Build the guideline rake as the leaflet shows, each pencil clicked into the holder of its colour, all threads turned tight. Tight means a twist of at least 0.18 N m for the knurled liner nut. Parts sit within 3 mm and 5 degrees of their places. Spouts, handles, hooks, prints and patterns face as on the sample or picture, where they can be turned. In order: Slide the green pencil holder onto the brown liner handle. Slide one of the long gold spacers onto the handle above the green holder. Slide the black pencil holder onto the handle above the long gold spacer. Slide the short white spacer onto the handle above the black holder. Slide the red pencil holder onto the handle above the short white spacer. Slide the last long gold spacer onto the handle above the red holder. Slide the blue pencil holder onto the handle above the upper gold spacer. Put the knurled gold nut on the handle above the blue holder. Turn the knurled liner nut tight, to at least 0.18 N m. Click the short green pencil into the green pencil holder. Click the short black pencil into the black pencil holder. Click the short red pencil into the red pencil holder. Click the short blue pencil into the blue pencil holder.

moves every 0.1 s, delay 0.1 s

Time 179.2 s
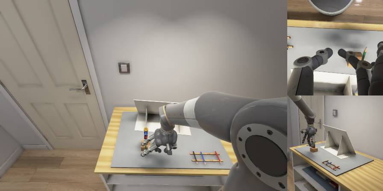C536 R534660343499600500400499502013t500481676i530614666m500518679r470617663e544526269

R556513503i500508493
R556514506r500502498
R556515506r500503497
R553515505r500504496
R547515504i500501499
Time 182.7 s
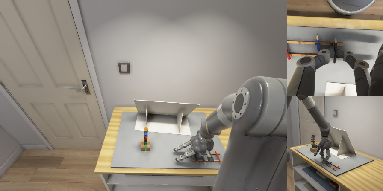C536 R580677346500600500400500502001t500486676i530615665m500511678r470617664e556532288

R500492500i500495504r500493505
Ri500494504r500492505
Ri500493504r500492505
hold
R499499500i500495503r500493504
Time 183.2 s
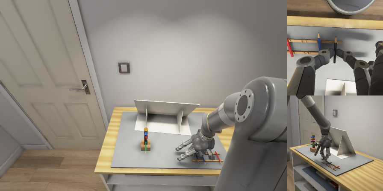C536 R580675346500600500400500502001t500487676i530605671m500511678r470605671e555531286

R492491500i500494503
R483483499
R470480498r500497501
R460480497i500496502
R452481496i500496502r500497501
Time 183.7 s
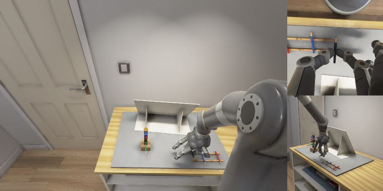C536 R568667345500600500400500502001t500487676i530599675m500511678r470598675e550528277

R447482495500501500500r500496501
R446484494
R445486493
R444489493
R443491495
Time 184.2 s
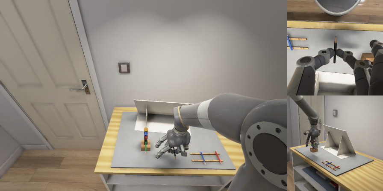C536 R538659341501600500400501503001t500487676i530596676m500511678r470594676e544526266

R443493499500501501500
R444496501
R450499504
R457500508
R468502510
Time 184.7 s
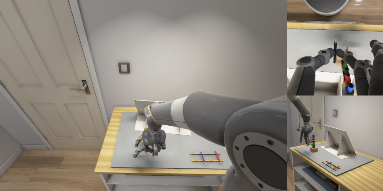C536 R509657343501600501400501504001t500487676i530596676m500511678r470594676e539527271

R479504510
R490503507
hold
hold
hold
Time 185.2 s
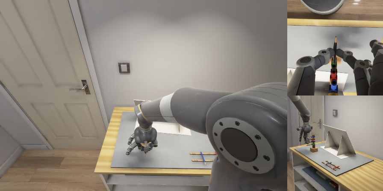C536 R504658346500600500400500504001t500487676i530596676m500511678r470594676e538528275

R502500503500498501500
R503499505500497501500
R503499506
R501500506
R500500505
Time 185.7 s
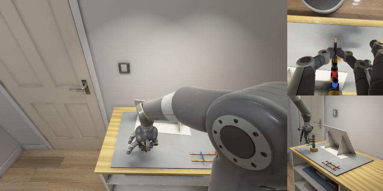C536 R504658348499600500400499501001t500487676i530596676m500511678r470594676e538528277

R500500504
R500500504
R500500504
R500500503
hold
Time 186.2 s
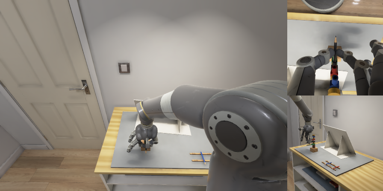C536 R504658350499600500400499501001t500487676i530596676m500511678r470594676e538529278

hold
R500500504
R501500508
R501500509
R500500507
R500499506
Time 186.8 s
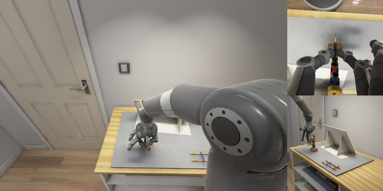C536 R504658353499600500400499501001t500487676i530596676m500511678r470594676e538529281

R500500506
hold
hold
R501501501
R501501499
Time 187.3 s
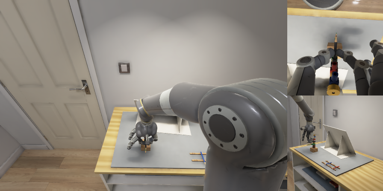C536 R504657354499600500400499501001t500487676i530596676m500511678r470594676e538529282

R501501497
R500501495
hold
hold
hold
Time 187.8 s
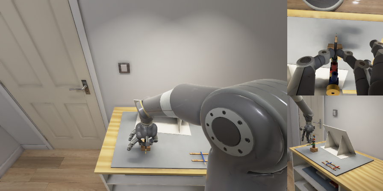C536 R504658352499600500400499501001t500487676i530596676m500511678r470594676e538529280

R500500501t500505498m500491496
Rt500499500m500499500
R500500501t500498500m500501500
R501498501t500497500m500502500
R507491498t500497500m500504500
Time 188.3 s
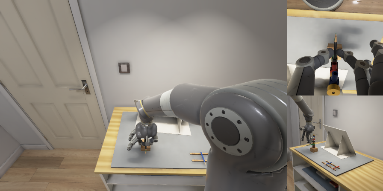C536 R504657352499600500400499501005t500484676i530596676m500513679r470594676e538529280

R515483494t500495500i500508496m500505500r500509496
R528482488t500497500i500517490m500504499r500516492
R540487485i500517490m500502499r500521488
R549494485i500516489r500519488
R554499485i500514490m500499500r500514490
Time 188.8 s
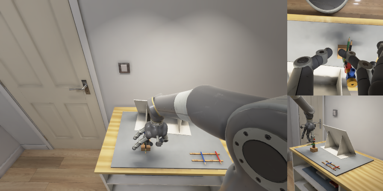C536 R522650346499600501400499501014t500481676i530614666m500518678r470616664e542526266

R555504488i500510492r500508493
R556507491i500506495r500504496
R556510494i500503497r500503497
R556512497
R556514500
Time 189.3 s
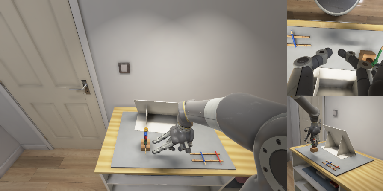C536 R552654342498600501400498501013t500481676i530624657m500517678r470621660e545526263

R556515501
R555515502r500504496
R555515503r500504496
R555515504
R556515505
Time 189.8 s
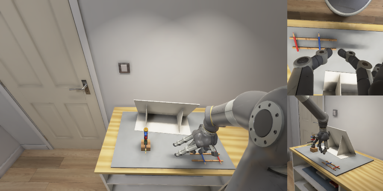C536 R583663343499600500400499501013t500481676i530624657m500517678r470622660e553528276

R555515505500501499500
R554516504
R548516504
R541515504e518512522
R530514503
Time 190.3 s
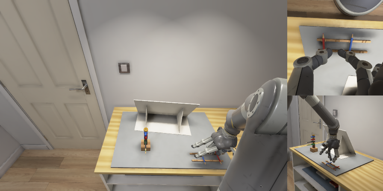C536 R610671345499600500400499502013t500481676i530624657m500517678r470622660e565535290

R519513502
R509508501
hold
hold
hold
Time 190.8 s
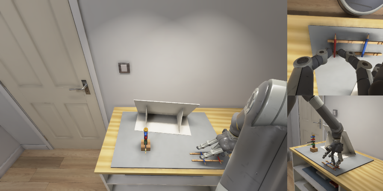C536 R616675346499600500400499502013t500481676i530624657m500517678r470622660e568537294

R500506500500499499500
R499512500
R499515501
R500514500
R500511500
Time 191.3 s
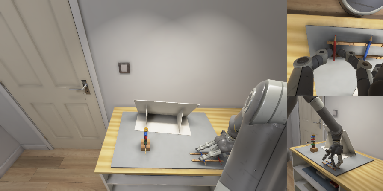C536 R615681346500600500400500501013t500481676i530624657m500517678r470622660e570539297

R500507500
hold
hold
R499502500t500504500m500496500r500503497
R499503500t500505500m500495500
Rm500495500
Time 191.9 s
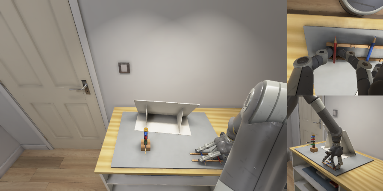C536 R616682346501600500400501501010t500482676i530624657m500516678r470621660e570540298

Rt500505500m500495500
Rt500506500m500499500
R498503500
R498500500t500507499m500500499
R497497500t500504498m500495498
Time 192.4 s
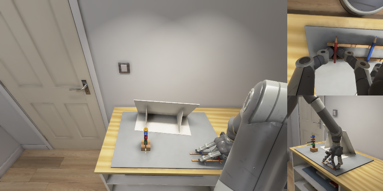C536 R616682346501600500400501501005t500485677i530624657m500514679r470621660e570540298

R499491500t500506497i500497503m500489496r500502499
R500487500t500509495i500493506m500484493r500497502
R500486500t500511495i500493506m500483493r500493505
R500487500i500492506r500492506
R500492500t500510496i500492506r500492506
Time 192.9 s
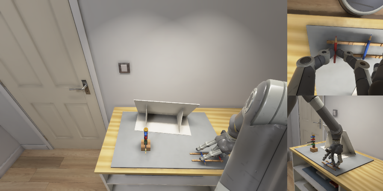C536 R615677346500600500400500501001t500487676i530618662m500511678r470617663e568537294

Ri500492506r500492505
Ri500492505r500492505
Ri500492505r500492505
R499499500i500492505r500492505
R492492500i500492505r500492505
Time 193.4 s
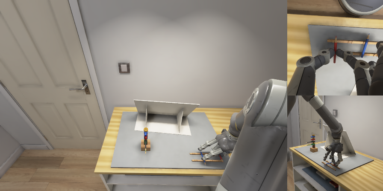C536 R615675346500600500400500501001t500487676i530606671m500511678r470605671e568537294

R482485499i500493504r500494503
R469481498
R460481498
R453482498i500498501r500498501
R448483497
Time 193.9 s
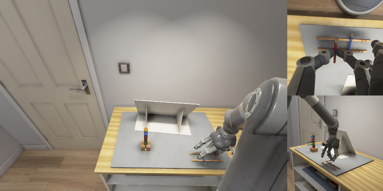C536 R600667346501600500400501501001t500487676i530598675m500511678r470597675e558531283

R446483496
R447484496
R447485496
R447486495
R446487495
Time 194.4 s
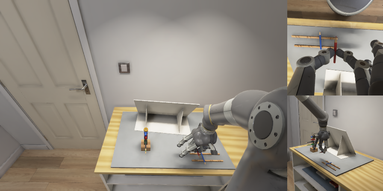C536 R571658343501600501400501501001t500487676i530597676m500511678r470596676e548526268

R446488495
R445490496
R445492497
R445494499
R445495500
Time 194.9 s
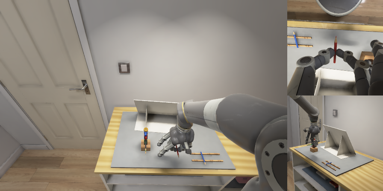C536 R541652341501600500400501501001t500487676i530597676m500511678r470596676e544525261

R445496502
R446498504
R451501505
R458502507501500501500
R469502509
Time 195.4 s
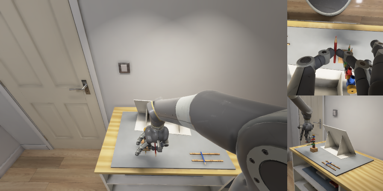C536 R512651342501600500400501501001t500487676i530597676m500511678r470596676e540526267

R479503509
R489502506
R497501502
hold
hold
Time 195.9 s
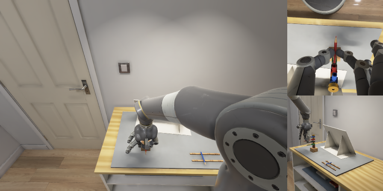C536 R504652345501600501400501501001t500487676i530597676m500511678r470596676e539527271

R500500503500500501500
R500500505
R501500506
R501500505
R500500505
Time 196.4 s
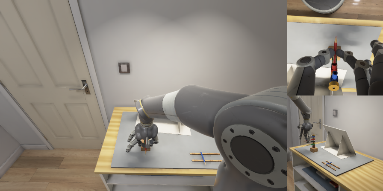C536 R504652347500600501400500501001t500487676i530597676m500511678r470596676e539527273

R500500505
R500500505
R500499505
hold
hold
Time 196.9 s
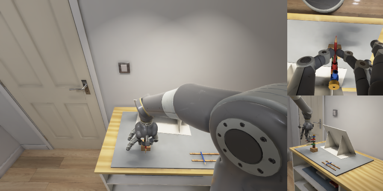C536 R504652350500600501400500501001t500487676i530597676m500511678r470596676e539528275

hold
R500500499
R500500496
R499499494
R499498495
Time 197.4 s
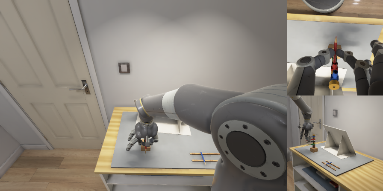C536 R504652348500600501400500501001t500487676i530597676m500511678r470596676e539527273

hold
R500500501
R500500503
R500500505
R500500505
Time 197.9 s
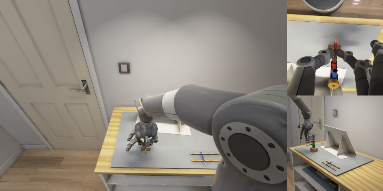C536 R504652349500600501400500501001t500487676i530597676m500511678r470596676e539527274

R500500505
hold
hold
hold
R500500504
R500500508
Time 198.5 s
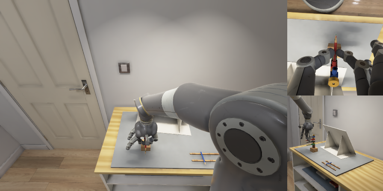C536 R504652350500600501400500501001t500487676i530597676m500511678r470596676e538528275

R501500509
R501500508
R500500506
R500500505
hold
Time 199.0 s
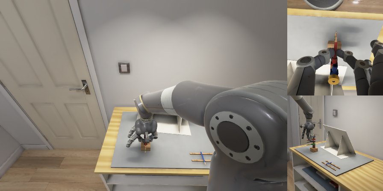C536 R504652354500600500400500501001t500487676i530597676m500511678r470596676e538529278

hold
R501501500
R500501498
R500500496
R500500494
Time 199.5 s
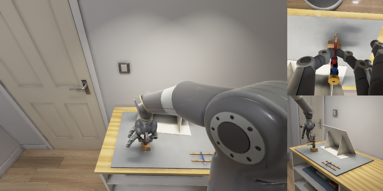C536 R504652353500600501400500501001t500487676i530597676m500511678r470596676e538528277

hold
R500500498
hold
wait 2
R500500501t500507497m500487494r500499500
R500500502t500502499m500496498r500499500
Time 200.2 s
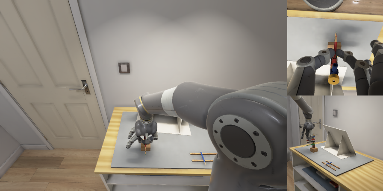C536 R504652352500600501400500501001t500487676i530597676m500511678r470595676e538528276

Rt500499500m500501500r500501500
R502498500t500498500m500502500r500501500
R507491498t500497500m500503500
R514485494t500496500m500504500
R526485489t500496500i500513492r500514492
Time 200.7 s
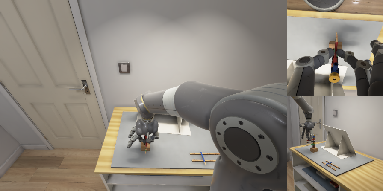C536 R507648351500600501400500501008t500484676i530597676m500515678r470596676e539527273

R537488486t500497500i500517490r500521487
R545494486i500516490r500520487
R549501487i500515489r500515489
R550507489i500511491r500510492
R550512492i500508493
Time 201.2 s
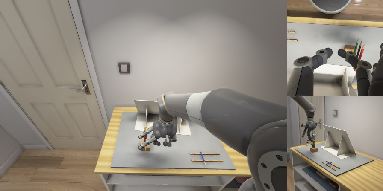C536 R531647344499600501400499501013t500481676i530620661m500517678r470621660e543525260

R551516495i500504496
R550519497i500502498r500502498
R549520499
R548521501
R548521503
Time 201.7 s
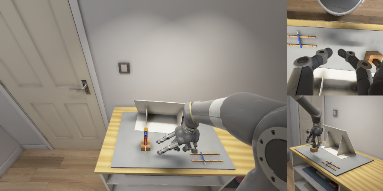C536 R558657343499600501400499501013t500481676i530624657m500517678r470624657e546526266

R548522503i500501500
R548522503
R547522504
R542521504500500499500
R536519504
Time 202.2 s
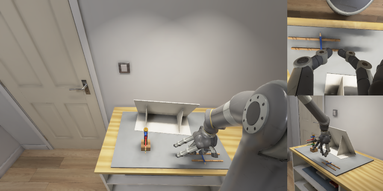C536 R584669345499600500400499501013t500481676i530625657m500517678r470625657e554530281

R525517503
R516515501500500500500
R507508501
R502502501
hold
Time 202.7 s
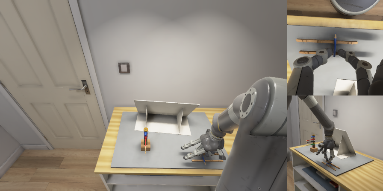C536 R592675346499600500400499501013t500481676i530625657m500517678r470625657e559533288

hold
hold
R499506499500500499500
R499511499500501499500
R500514500
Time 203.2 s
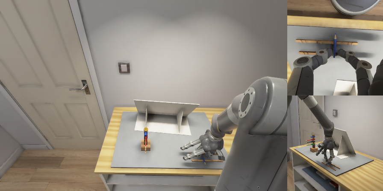C536 R592678345500600500400500502013t500481676i530625657m500517678r470625657e560533290

R500514500e500505512
R500511500e499504510
R500507501e501503506
Re501501502
R500501499
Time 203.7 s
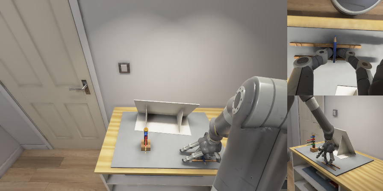C536 R592682346500600500400500502012t500481676i530625657m500517678r470625657e560535294

Rt500499500
hold
Rt500504500m500496500
R500502499m500495500
hold
Rt500505500m500494499
R501503499t500500499m500493499
